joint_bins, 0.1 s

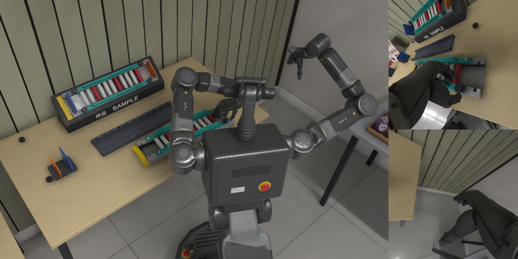R joints 120 71 -71 105 -94 95 -147, 473 -368 267, 0 0 -100, 100 0 0, 96, tips 15 -12 123, 21 106 124, 4 106 125, -13 107 122, -28 104 102. L joints 118 -7 -101 95 95 -110 158, 408 -45 75, 1 1 -100, -48 -88 -1, 35, tips 15 -22 124, 24 -72 125, 6 -72 125, -9 -40 66, -22 -39 59. Torso joints 185. Base. Camera -791 372 1260, 69 -15 -71, -19 -98 3

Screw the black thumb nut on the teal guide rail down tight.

128 128 128 128 128 128 128 255 128 128 128 128 128 128 128 128 128 128 128 128 128 128 128 125 128 128 128 125 128 129 92 128 128 128 128 128 128 128 128 128 128 128 128 128 128 128 128 128 128 128
